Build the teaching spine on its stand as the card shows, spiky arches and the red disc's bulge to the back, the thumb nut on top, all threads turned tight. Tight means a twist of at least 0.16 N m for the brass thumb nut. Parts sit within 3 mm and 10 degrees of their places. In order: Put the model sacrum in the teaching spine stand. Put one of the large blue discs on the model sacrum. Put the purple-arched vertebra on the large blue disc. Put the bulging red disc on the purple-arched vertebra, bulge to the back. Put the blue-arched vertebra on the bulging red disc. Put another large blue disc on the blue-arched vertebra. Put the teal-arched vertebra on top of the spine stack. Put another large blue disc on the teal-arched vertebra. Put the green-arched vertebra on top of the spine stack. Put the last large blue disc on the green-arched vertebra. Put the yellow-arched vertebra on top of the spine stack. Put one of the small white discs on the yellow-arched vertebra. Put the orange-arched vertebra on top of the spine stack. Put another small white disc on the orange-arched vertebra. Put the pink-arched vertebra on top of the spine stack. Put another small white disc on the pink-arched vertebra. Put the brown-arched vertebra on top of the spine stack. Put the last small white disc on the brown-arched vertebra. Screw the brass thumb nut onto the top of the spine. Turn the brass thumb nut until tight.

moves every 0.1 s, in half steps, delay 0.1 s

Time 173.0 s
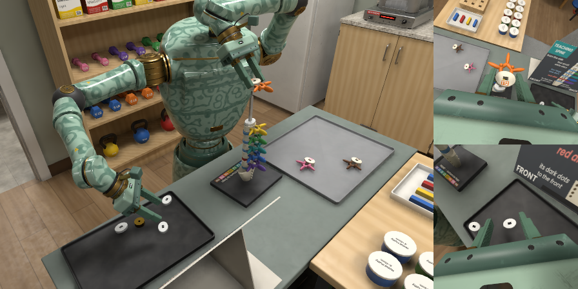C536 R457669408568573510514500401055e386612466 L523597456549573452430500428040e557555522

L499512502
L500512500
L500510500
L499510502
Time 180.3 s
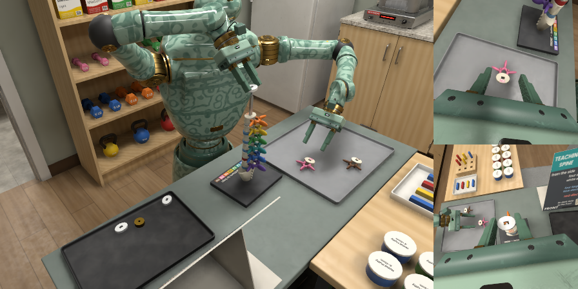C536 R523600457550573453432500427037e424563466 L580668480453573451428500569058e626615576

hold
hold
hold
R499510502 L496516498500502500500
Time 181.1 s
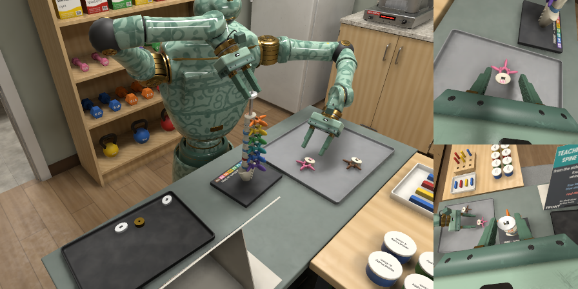C536 R523608457550573453432500427037e425566463 L579675479452573452429500571058e626618572

R499556502 L495540497
R499544502 L496530498
R499528502 L498522499
R499514502 L499514502
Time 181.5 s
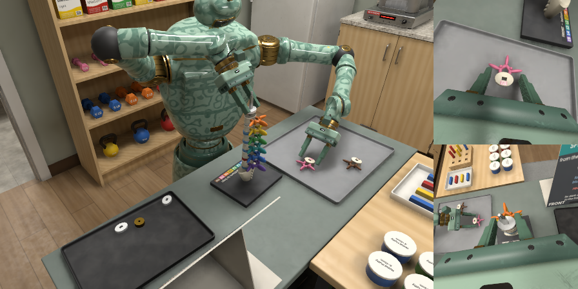C536 R523619457551573454432500426037e426570461 L578683478451573452430500571058e625620570

L499506502
hold
R497500501
L500498500500500500474
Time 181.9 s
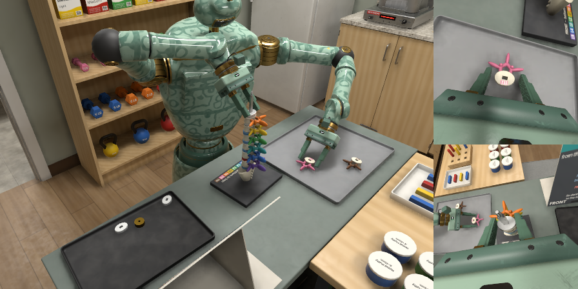C536 R523620457551573454432500426037e426570460 L578684478451573452430500571058e625620570

hold
hold
hold
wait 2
R500498500499500502518 L499500502500500500490
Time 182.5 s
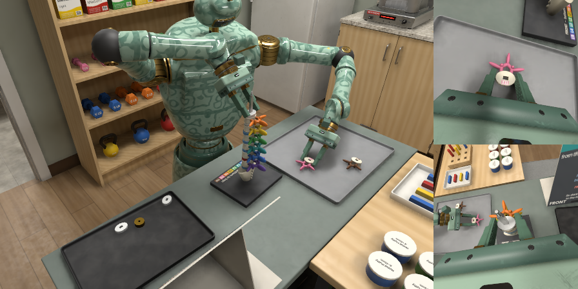C536 R523620457551573454432500426037e426570460 L578684478451573452430500571039e625620570

hold
hold
R499500502
R493492508 L498490499e501490498
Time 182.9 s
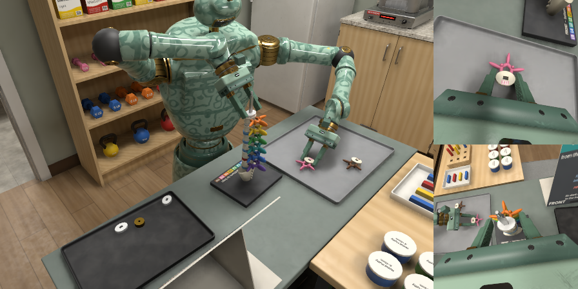C536 R523620457550573453432499426055e426570460 L578684478451573452430500571039e625620570

R484476516 L498472495500498500500
R471462523503500499500 L498450483498494499500
R459456525504498502500 L497436469497486501500
R443464517504496505500e440492522 L495428447496476503500
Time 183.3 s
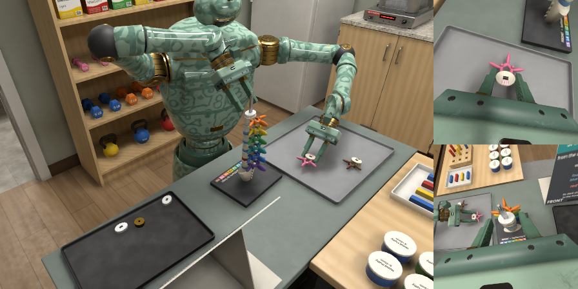C536 R517614461550574454432500426055e421568463 L578676475454573449426500567039e625617569

R426476505507492508500 L494420428495466504500
R409496487509488512493 L489414419494460503500
R395514470512484516500 L485408414494454503500
R388532459514482517500 L480402419495450502500e485456431
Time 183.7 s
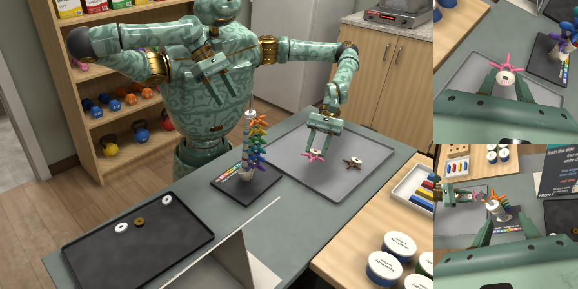C536 R499612459547580463439500421048e402574467 L575658458467570436411499545039e624611559

R391542454510480515500 L477398429496448500500e478446427
R396552448508478511500 L473392442496448500500e468440421
R402560446506478510500 L467388452496446500500e459430421
R408572443504484509500 L458388464498444499500e443414417
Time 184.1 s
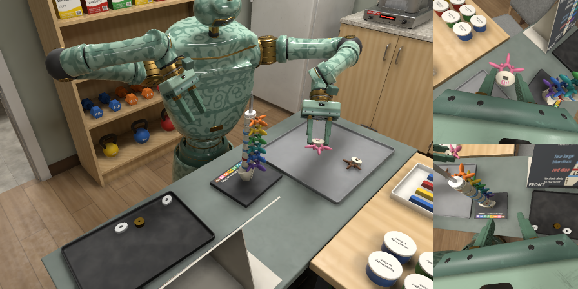C536 R478622448545586475452500412048e383591473 L570637445493568427400499509039e618599543

R415576442502490505500 L452388476502442501500e429400418
R420582443 L443390492504442500500
R420584443498504499500 L435396506504440500500
R421584441497512496500 L423406515506442501500
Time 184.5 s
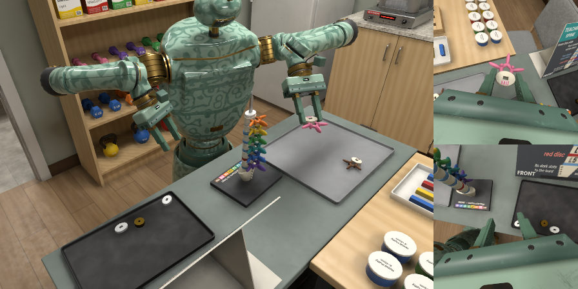C536 R461639436545587478455501411048e372605481 L558614442523570432405499467039e600578528

R421582441496520495500 L413418526505446503500
R420578438493526492500 L407430533505452503500
R419574435490532490500 L402442538504458502500
R416570436489536487500 L406456535504466502500
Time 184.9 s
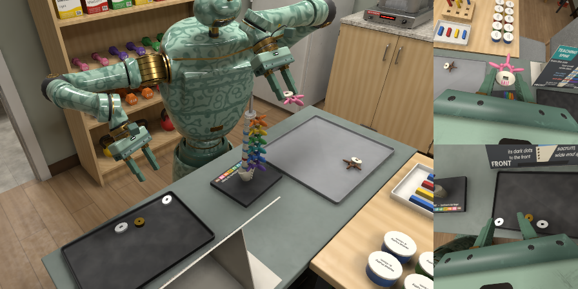C536 R445656423546583467441501419048e366615491 L539599449544573447423500436039e574561521

R418564437487536486500e485536544 L421470528502474501500
R424554443486532488500e486524534 L448482520500484500500
R436542449485528490500 L476492510
R455528466489520494500
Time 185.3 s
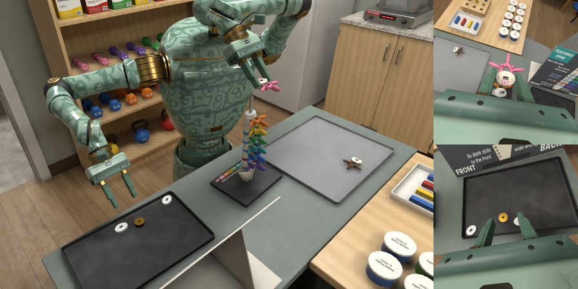C536 R429668411544575450424500435048e363619498 L527595453550573453432500427039e559556520

R479512484495510497500
hold
hold
hold
hold
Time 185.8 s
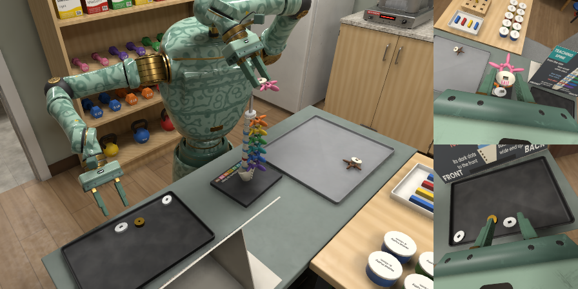C536 R426669409542573447422500438048e363620498 L527595453550573453432500427039e559557520

hold
R502498501
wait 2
R500498500
hold
L498500504
L491504509
L481508515
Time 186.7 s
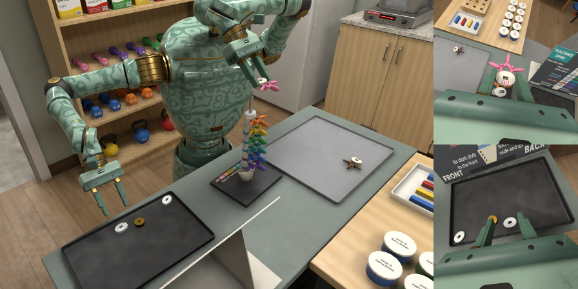C536 R427669408542573447422500438048e363620498 L527595453550573453432500427039e559557520

L474510518500502500500
L475510516
L485510510502502501500
L493510505
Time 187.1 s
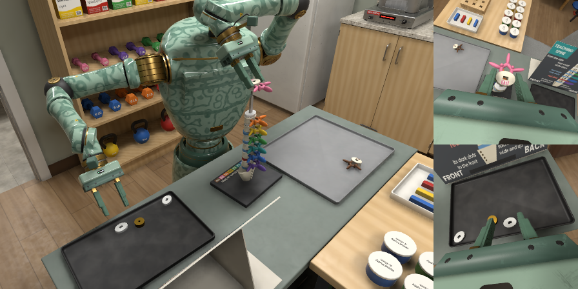C536 R427669409542573447422500438048e363620498 L523597456550573453431500427039e557557520

L497512501
L500512500
L500512500
L500510500
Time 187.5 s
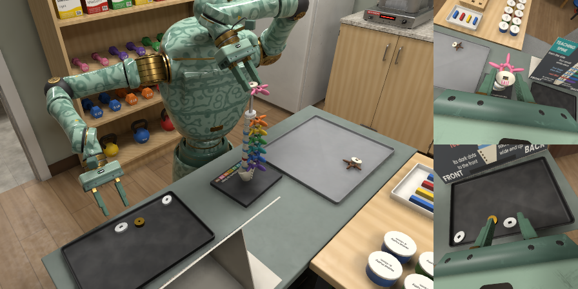C536 R427669408542573447422500438048e363620498 L522600456549573453431500428039e558558519

L499506502
hold
hold
hold
hold
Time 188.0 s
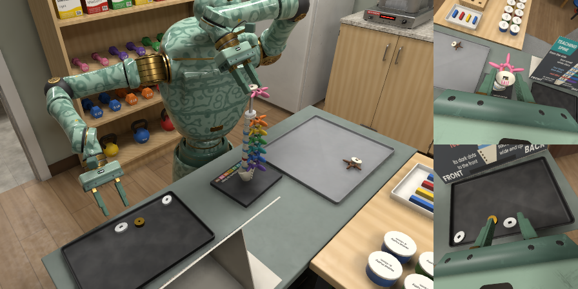C536 R427669408542573447422500438048e363620498 L522601456549573453431500428039e558558519

hold
L500498504
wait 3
R501512498498496499500 L498508504
R503528495498492499500 L498520504
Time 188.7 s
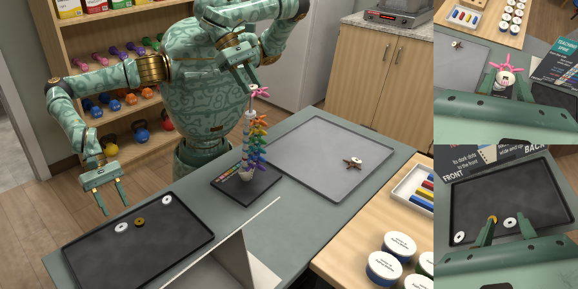C536 R427669408543573447422500438048e363619498 L522601456549573453431500428039e558558518

R504540493500488500500 L499536502
R504544493500486500500 L499546502
R503546495499488502500 L498552504
R503540495499490502500 L498550504
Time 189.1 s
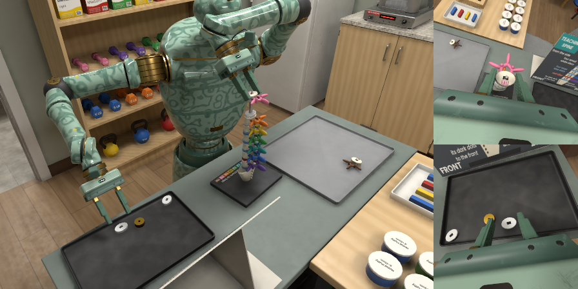C536 R428678407547573451428500431048e365618493 L522609456549573453431500428039e560562515

R504530497 L498538504
R501522498500498500500 L498526504
R500512500 L498512504
hold
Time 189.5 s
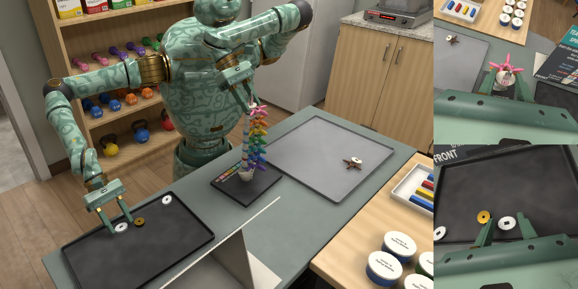C536 R428685406549573452430500428048e367617490 L522616456549573453431500428039e560565513

hold
hold
R501500503500500500482
hold
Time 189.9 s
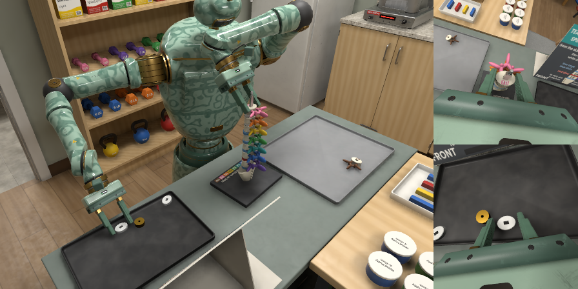C536 R428685406549573452430500428038e367617490 L522617456549573453431500428039e560565513

R499500502
hold
hold
R500498500500500500490
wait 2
R499498502 L498500504500500500518
hold
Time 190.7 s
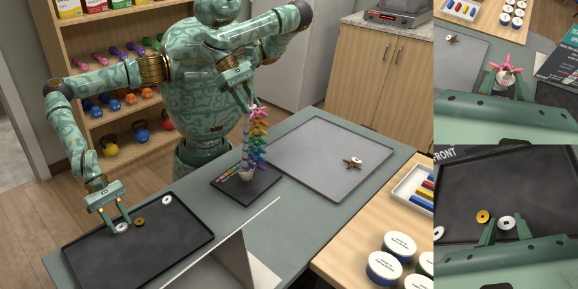C536 R428685406549573453430500428037e367617490 L522617456549573453431500428039e560565513

hold
L500498500
R502490501 L495490504
R501470503498500499500 L485476515
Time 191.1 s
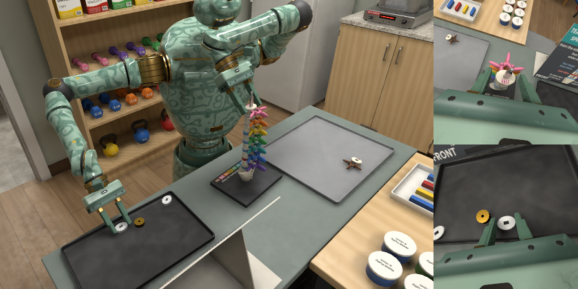C536 R428685406549573453430500428037e367617490 L522617456549573453431500428057e560564513

R503448511496502498500 L477460526500502500500
R510428519496502495500 L473448533498506499500
R521414528495504493500 L480444537498516499500
R533404536495504493500 L493446535496528498500
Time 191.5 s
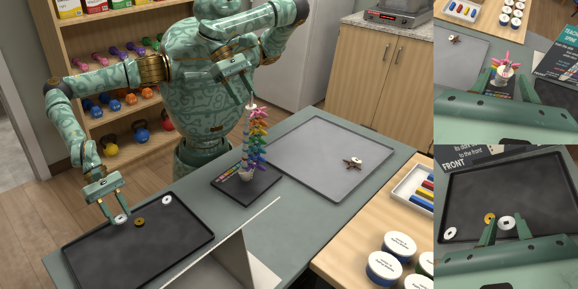C536 R430673409550571450429500429037e364619497 L517608462548573451428500430057e558558518

R547400539495504493500 L511452531495540497500
R560402537494502494500 L529460522492550493500
R571404532496500495500 L543472512488556493500
R579406527 L553486504483558493500
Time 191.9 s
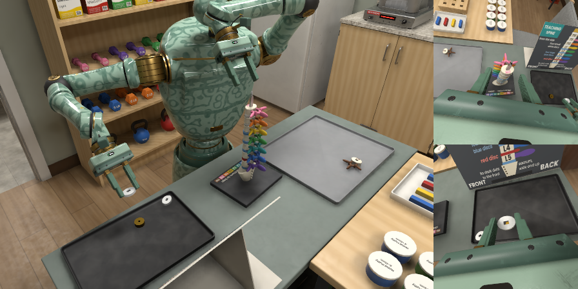C536 R440653416551567445427499431037e363618499 L520599467532569435410500456057e575557526

R585410524499498497500 L562498499482558495500
R589416521 L570510502484558496500
R593416521 L581522506488558498500
R594420524500498500500 L592534511494556499500
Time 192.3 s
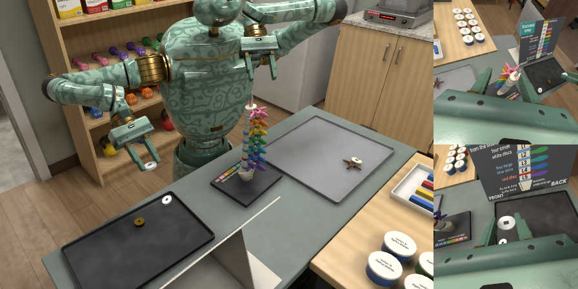C536 R457634421552565445428500431037e369610486 L534599467501559420400500498057e605574538

R596422525e553438431 L601546516498552499500
R595424527e563428434 L602556521503548499500
R596426529498500499500e568424442 L605564525508544498500
R596432532 L606568523511538497500
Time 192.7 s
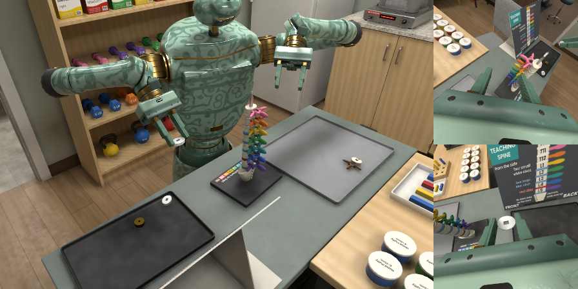C536 R477618427552566446428500431037e381596472 L554610471472559425406500535057e623598562

R597434535 L602570521510532494500
R599436540502500501500 L599574522510528494500
R600442546 L599576522510526494500
R600448550504498502500 L599580520508524493500
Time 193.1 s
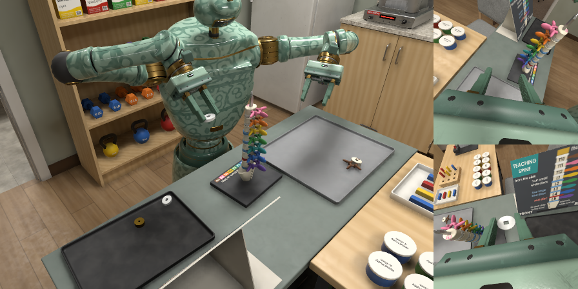C536 R498605434552566446428500431037e401581463 L576625475458565437417499555057e625608576

R597458555504496505500e598434492 L596582516508522493500
R593466560506494506500 L595584513507520492500
R584476559506492506500 L595586513506520494500
R569486553506492506500 L593586509506518494500
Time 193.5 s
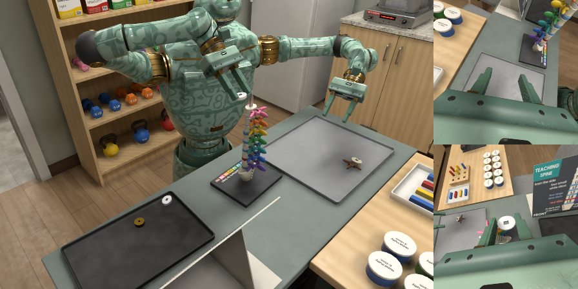C536 R518597446550570450429500429037e421569462 L597642478451570447426500568057e625613579

R546492537506494506500 L587586507505516496500
R518496517 L584584505503516495500
L575576504503514495500
R497500501 L560564503502510496500
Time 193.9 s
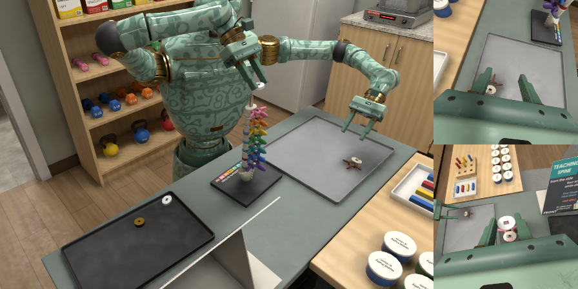C536 R527596452550573454432500427037e428566463 L616660479447572455435500576057e626617573

L540542501502506496500
L521520500
hold
hold
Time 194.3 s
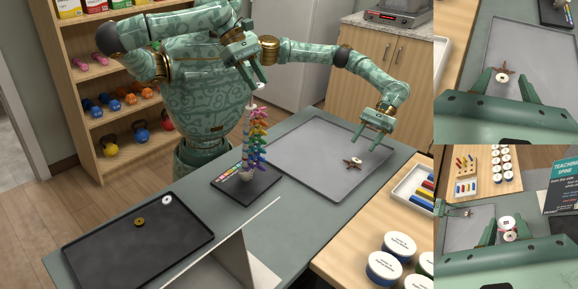C536 R527596452550573454432500427037e428566463 L623668479446573458438499578057e625619570

hold
hold
hold
R497498501 L498498499
hold
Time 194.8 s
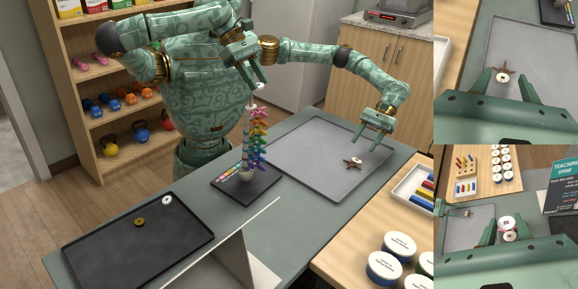C536 R526596452550573454432500427037e428566463 L623668479447573458438500578057e625619569

hold
hold
R492504511
R486510522
R482512524
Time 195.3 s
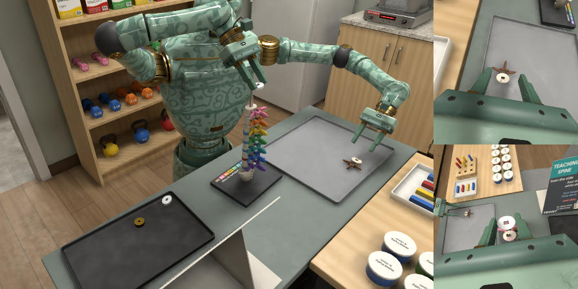C536 R525597453550573454432500427037e427566463 L623668479447573458438500578057e625619569

R485512524
R490512515
R496512507
R499512502
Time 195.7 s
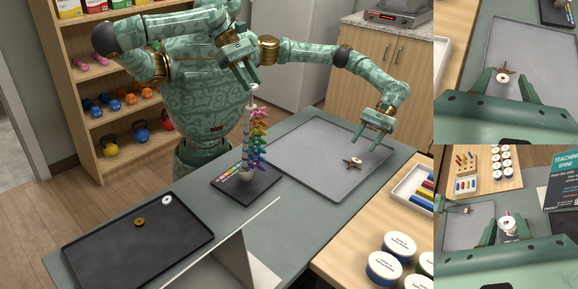C536 R523599457550573453432500427037e425567463 L623668479447573458438500578057e625619569

R501512503
R499512502
R499512502
hold
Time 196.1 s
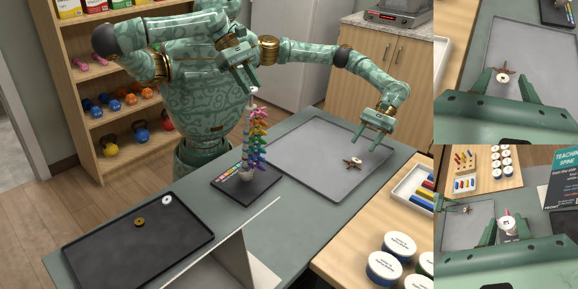C536 R523602457550573454432500427037e426568462 L623668479447573458438500578057e625619569

hold
hold
R499506502 L496514498
R499514502 L493532496e499504493
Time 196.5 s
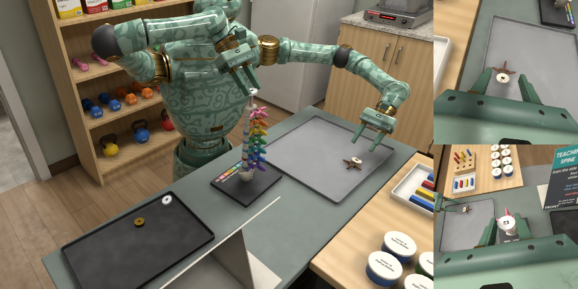C536 R523603457550573454432500427037e426568462 L623668479447573458438500578057e625619569

R500524500 L489546494
R500530500 L489548494
R499534502 L490546497
R499534502 L495540497
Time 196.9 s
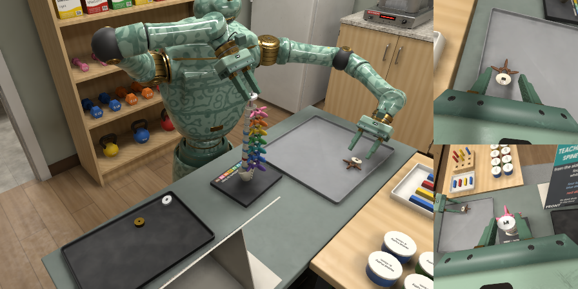C536 R523608457550573454432500427037e426571460 L621678478447573458438500578057e625622567

R499526502 L496530498
R499516502 L497522501500502500500
R500508500 L500512500
hold
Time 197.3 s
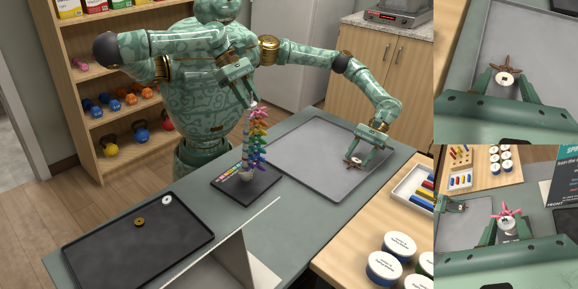C536 R523613457550573453432500427037e426572459 L620684477446573458439500579057e624624566

hold
L497500501
L499500502500500500474
hold
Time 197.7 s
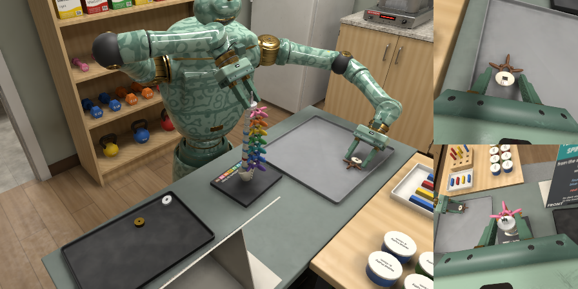C536 R523613457550573453432500427037e426572459 L620685477446573459439500579052e624624566

L500498500
hold
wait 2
R499504502500500500511 L500498500498500499490
hold
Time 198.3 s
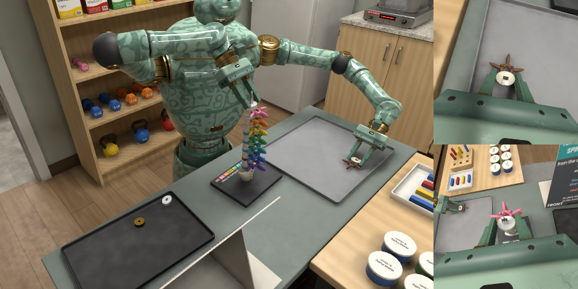C536 R523613457550573453432500427047e426572459 L620684477446573458439500579038e624624566

hold
hold
R493490505 L497490501500498500500
R483476514e486484513 L496472500
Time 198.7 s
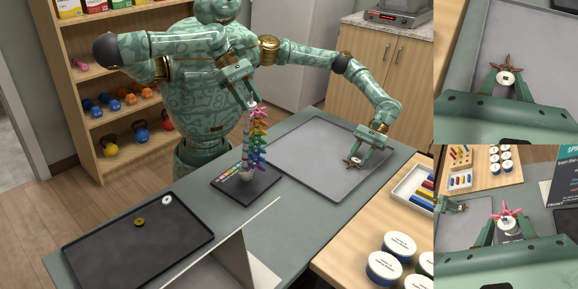C536 R523613458550573453432500427048e426572459 L620684477447573458438500579038e625624566

R471464523502500501500e475476521 L489452496500494500500
R461456529502504501500e470476522 L476438489499486502500
R452460526503512504500 L463432480499476502500
R439472519504524505500 L450426471499466502500
